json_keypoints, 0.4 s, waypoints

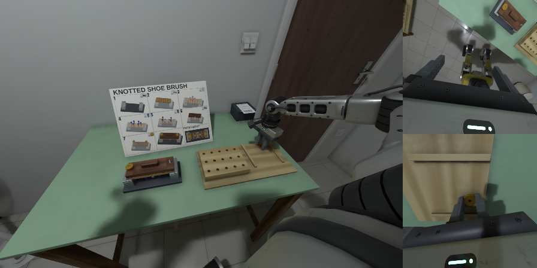R 365 -527 26, 0 0 -100, 99 -11 0, 24. L 304 156 407, 0 0 -100, 0 -100 0, 110. Base. Head -31 39. Camera 114 -44 472, 67 -40 -63, -52 -86 0
{"right": {"points": [364.8, -526.8, 146.3, 342.5, -524.3, 26.3, 386.6, -529.2, 26.2]}, "left": {"points": [303.7, 156.0, 526.8, 303.9, 91.2, 406.7, 303.8, 221.2, 406.9]}, "base": [0.0, 0.0, 0.000], "head": [-0.541, 0.681]}

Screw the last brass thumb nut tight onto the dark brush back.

{"right": {"points": [366.8, -515.2, 228.4, 356.9, -515.6, 108.4, 377.3, -514.6, 108.5]}, "left": {"points": [303.5, 156.2, 526.9, 303.8, 91.3, 406.8, 303.6, 221.3, 407.0]}, "base": [-0.2, 0.0, 0.000]}
